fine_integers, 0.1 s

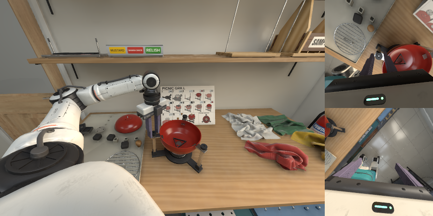R 336 -161 1258, 0 0 -100, 0 -100 0, 128. L 352 402 1018, 0 0 -100, 99 10 0, 35. Base. Head 50 30. Camera 128 69 1385, 56 66 -50, 77 -64 0
33625,-16127,125778,31410,5,0,12800,35156,40241,101810,-21022,-23257,-1,3533,0,0,0,8729,5220

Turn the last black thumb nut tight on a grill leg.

33612,-16131,125784,31411,4,2,12800,35157,40244,101810,-15609,-27189,21,1833,-8,1,0,8724,5219
